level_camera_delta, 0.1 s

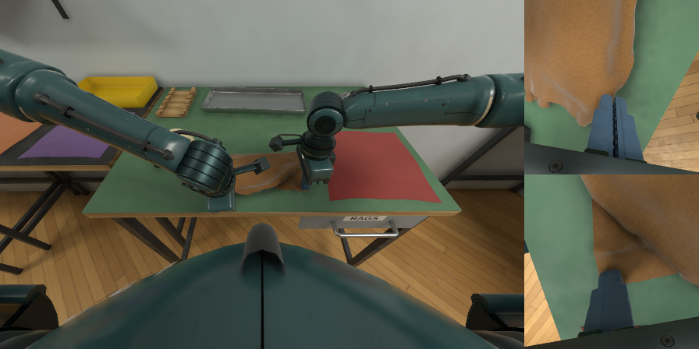R 114 395 297, 0 100 0, -10 0 99, 0. L -81 383 267, 0 90 43, 10 43 -90, 1. Base. Head 0 50. Camera 1228, 0 77 64, 100 0 0

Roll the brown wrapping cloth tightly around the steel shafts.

R500502499500500500501 L500500500500500500499 E501500
